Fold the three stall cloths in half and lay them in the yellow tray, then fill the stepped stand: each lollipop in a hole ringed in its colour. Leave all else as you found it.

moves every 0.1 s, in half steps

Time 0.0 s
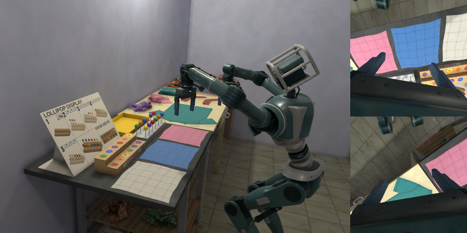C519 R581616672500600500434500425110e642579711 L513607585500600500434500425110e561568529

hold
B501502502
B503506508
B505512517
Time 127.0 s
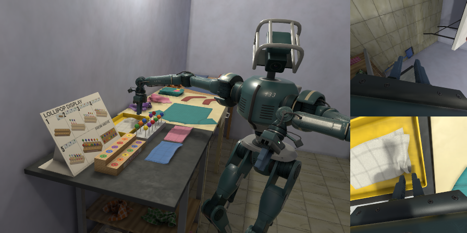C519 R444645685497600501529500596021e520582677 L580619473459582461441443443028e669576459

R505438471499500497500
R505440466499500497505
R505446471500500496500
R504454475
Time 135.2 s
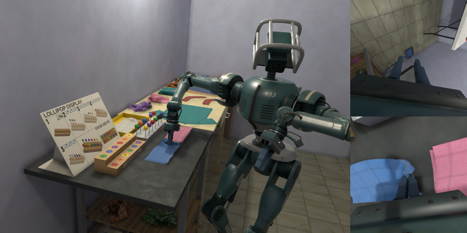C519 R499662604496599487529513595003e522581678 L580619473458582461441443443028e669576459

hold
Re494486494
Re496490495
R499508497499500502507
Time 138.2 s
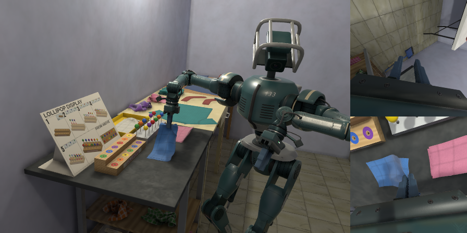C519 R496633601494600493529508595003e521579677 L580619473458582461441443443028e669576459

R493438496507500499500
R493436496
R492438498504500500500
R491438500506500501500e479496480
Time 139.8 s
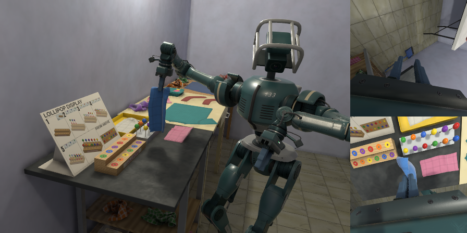C519 R480583607486599504528500596003e512565666 L580619473458582461441443443028e669576459

R476452523502502505500
R488478509
R495492502
Re502498501
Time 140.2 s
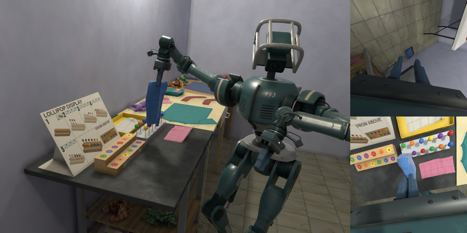C519 R478578609485599505529500596003e514559667 L580619473459582461441443443028e669576459

Re502500501
hold
hold
hold
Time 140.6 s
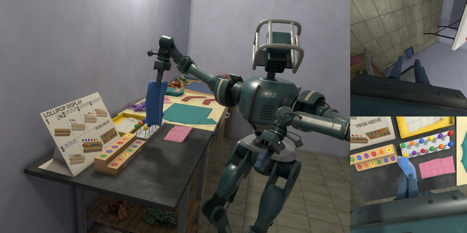C519 R478578609485599505529500596003e514559667 L580619473458582461441443443028e669576459

hold
hold
hold
R499502502e499504502
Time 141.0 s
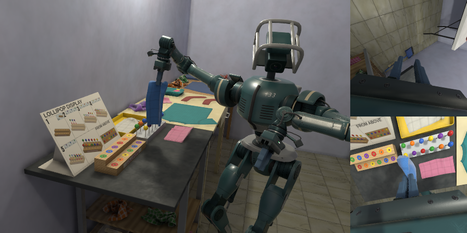C519 R478578609485599505529500596003e514559667 L580619473458582461441443443028e669576459

R499504502
hold
hold
hold
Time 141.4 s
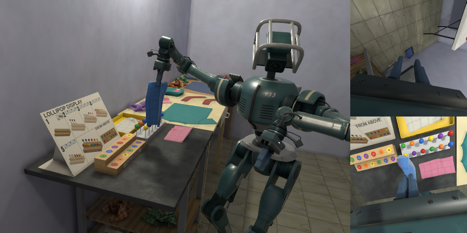C519 R478579609485599505529500596003e514560667 L580619473458582461441443443028e669576459

Re500500500
Re500500500
Re500500500
Re502500501
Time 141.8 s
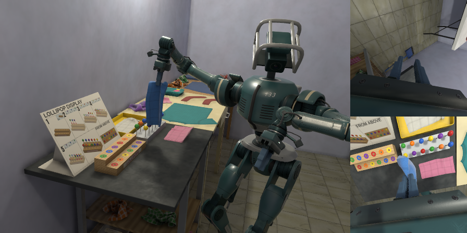C519 R478578609485599505529500596003e514560667 L580619473458582461441443443028e669576459

Re500500500
Re500500500
Re500500500
Re500500500
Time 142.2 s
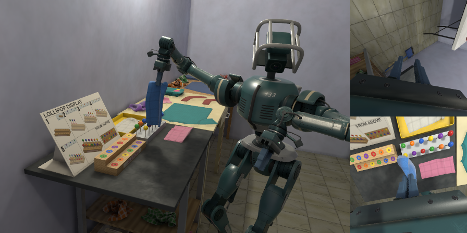C519 R478579609485599505529500596003e514560667 L580619473458582461441443443028e669576459

Re500500500
Re500500500
R497498501
R489492508e572476560
R479488514501500503500e573384512
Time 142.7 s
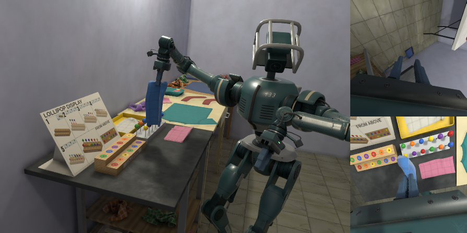C519 R477578609485599505529500596003e514560667 L580619473458582461441443443028e669576459

R462478525e571384511
R442470535502500505500e573376508
R422466546
R413466555
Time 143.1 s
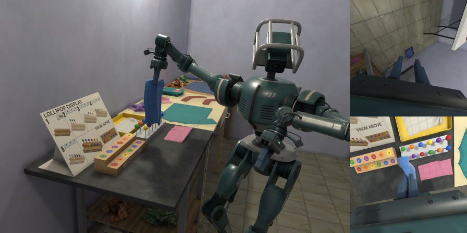C519 R470575613484599506529499596003e514557666 L580619473458582461441443443028e669576459

R438488539
R450500525
R451500523500500500500e481516485
R450500525
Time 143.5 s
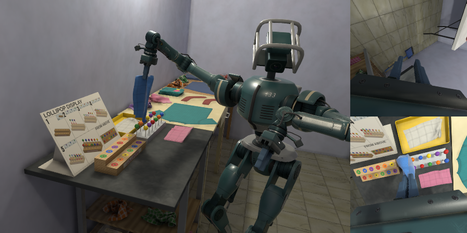C519 R457573620483598505529500596003e512558664 L580619473458582461441443443028e669576459

R450502525
R452498522500500500500e482510479
R451500523
R450504525e479508472
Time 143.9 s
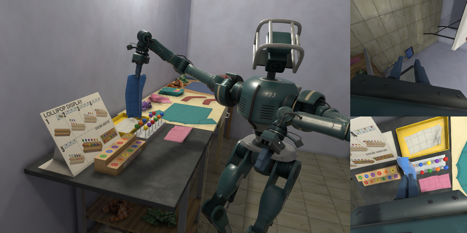C519 R446574625484599505529500596003e508558659 L580619473458582461441443443028e669576459

R451498523500500500500e477508467
R451500523e476508464
R451502523500500500500e475506462
R452510522e476508457
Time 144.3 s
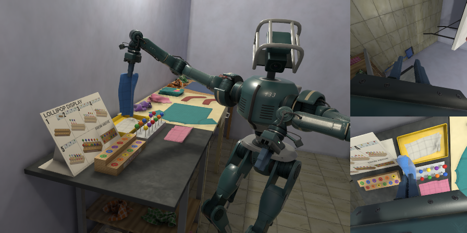C519 R435574631485599505529500596003e503560651 L580619473458582461441443443028e669576459

R455518521500500500500e475514454
R456526517500500500500e476516453
R462534516500500500500e479516459
R466540511500500500500e483514468
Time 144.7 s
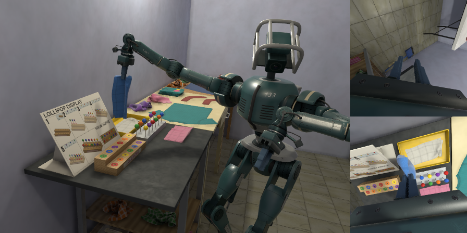C519 R426579635486599504529500596003e498563641 L580619473458582461441443443028e669576459

R474544506
R478548502500502500500e491520488
R484552500499502497500e494526490
R489552494e494532499
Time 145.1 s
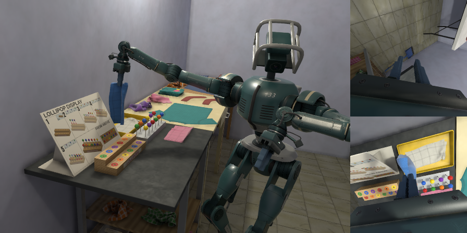C519 R421590635487599504529500596003e496567638 L580619473458582461441443443028e669576459

R494546494e494536506
R496538495e542360514 Le502502501
R497528496498500499500e537376529
R503530515e534398537
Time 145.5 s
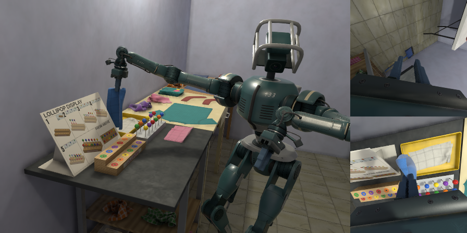C519 R419595629486599505522498597003e496568637 L580619473458582461441443443028e669576459

Re540370515
Re536388513
R511534556e531406506
Re524422497
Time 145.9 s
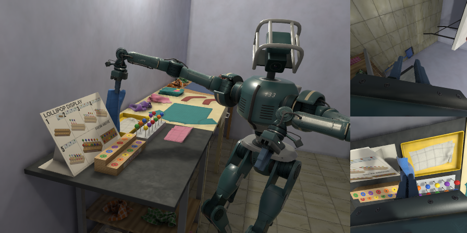C519 R419598631487599504525499597003e499559641 L580619473458582461441443443028e669576459

Re517436486
Re511448476
Re508450473
hold
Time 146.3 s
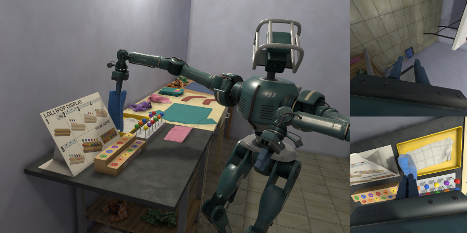C519 R420600634488599503529501596003e500558643 L580619473458582461441443443028e669576459

hold
hold
hold
hold
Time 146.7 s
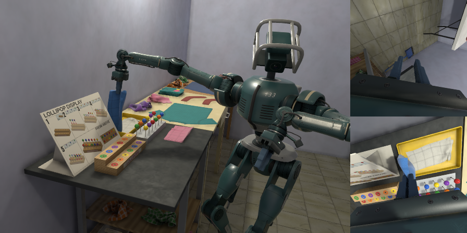C519 R420600634488599503529501596003e500558643 L580619473458582461441443443028e669576459

hold
hold
hold
hold
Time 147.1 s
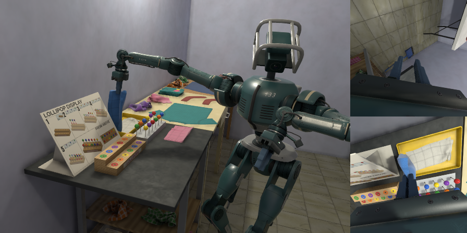C519 R420600634488599503529501596003e500558643 L580619473458582461441443443028e669576459

hold
hold
hold
hold
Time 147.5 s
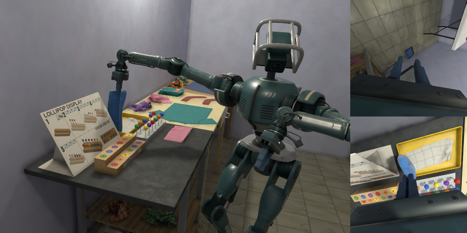C519 R420600634488599503529501596003e500558643 L580619473458582461441443443028e669576459

hold
hold
hold
R498508504
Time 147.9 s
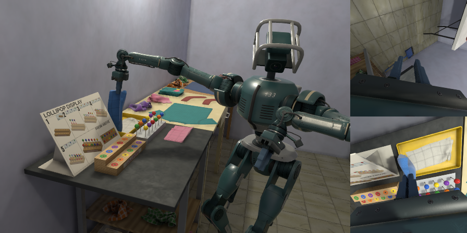C519 R420600634488599503529501596003e500558643 L580619473458582461441443443028e669576459

R498518508
R499526518497498501500
R501528528495498502500e506524531
R504526534494500503500e508530541
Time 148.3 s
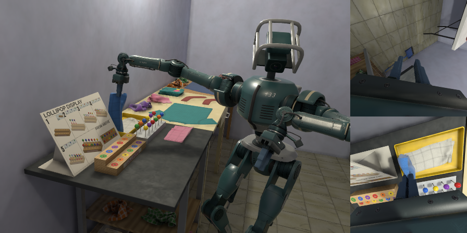C519 R420606639487599500529503596003e501561646 L580619473458582461441443443028e669576459

R508524536494500503500e512532545
R509522534494500503500e514530542
R509520537
R509522537496500503500
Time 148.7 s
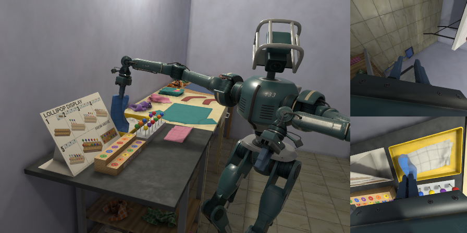C519 R422611647485599497528507596003e504567655 L580619473458582461441443443028e669576459

R509524534494500503500
R510524535494502503500
R510524533495500502500
R510526533495500502500
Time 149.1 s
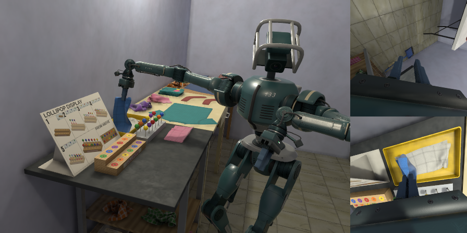C519 R424616654483598492528512595003e507572662 L580619473458582461441443443028e669576459

R510528533495500502500
R510528533495500502500
R510528533495500502500
R509528530495500502500
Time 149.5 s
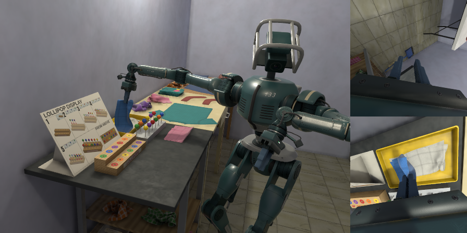C519 R426622661482598488528517594003e510576667 L580619473458582461441443443028e669576459

R509528530495500502500
R509530530494500503500
R509532530
R509532530496500503500
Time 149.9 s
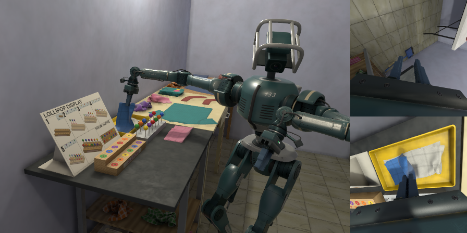C519 R428629668481597484528521594003e513579670 L580619473458582461441443443028e669576459

R509530530495502502500
R508532527494502503500
R508534527495500504500
R509534525495500504500
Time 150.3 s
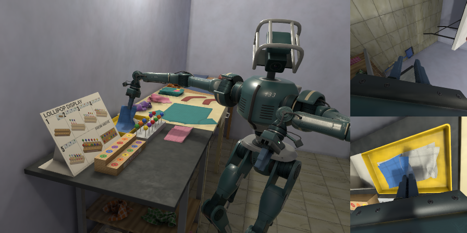C519 R430636674478596481528525593003e516582673 L580619473458582461441443443028e669576459

R509532525495500502500
R507534524495500502500
R505534523494500503500
R506536522495500502500
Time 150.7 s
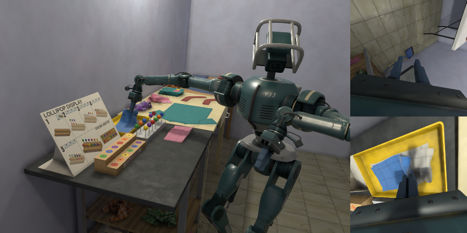C519 R432644679477594476528530591003e517583673 L580619473458582461441443443028e669576459

R507536520495500502500
R504532518496500503500
R505528516496500503500
R503522511
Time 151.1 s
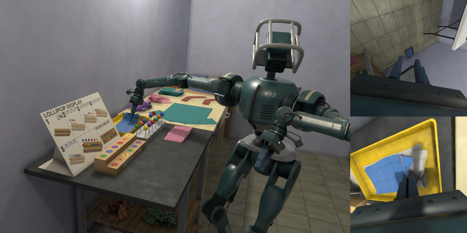C519 R433651683476593474527533590003e515582672 L580619473458582461441443443028e669576459

R502514508497500501500
R500506504
hold
hold
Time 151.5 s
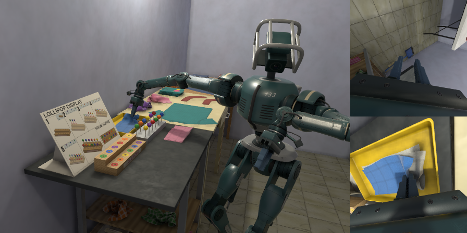C519 R433652684475593473527534590003e513582670 L580619473458582461441443443028e669576459

hold
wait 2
R501500498
hold
hold
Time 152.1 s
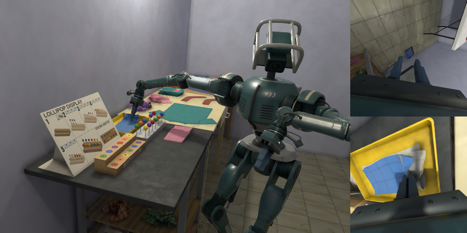C519 R433652684475593473527534590003e513582670 L580619473458582461441443443028e669576459

hold
R501498503500500500510
R502498505500500500519
R504496509
R503496511500500500517
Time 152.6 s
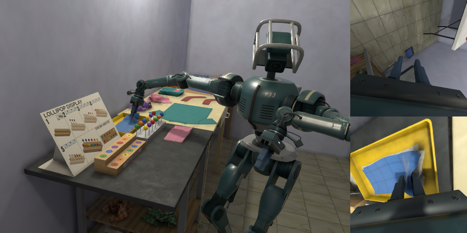C519 R433652685475593473527534590022e514582670 L580619473458582461441443443028e669576459

R503494511
R503494511500500500509
R503494511
R504494509
